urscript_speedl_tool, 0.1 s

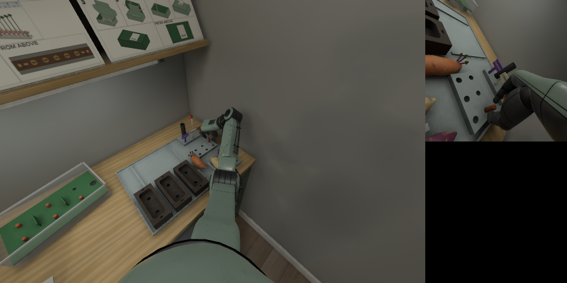R -23 684 708, 0 97 25, -93 -9 35, 11, tips 20 34 148, 21 78 150, 8 52 90, -13 49 79. Base. Camera 748, 0 71 70, 100 0 0

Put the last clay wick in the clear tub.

speedl(in_tool([0.000, 0.000, 0.000, 0.00, 0.00, 0.00]), a=5)
rq_move(235)
set_thumb([-0.001, 0.027, 0.000])
set_index([0.000, -0.013, 0.000])
set_middle([0.000, 0.000, 0.000])
set_ring([0.000, 0.000, 0.000])
set_base([0.000, 0.000, 0.00])
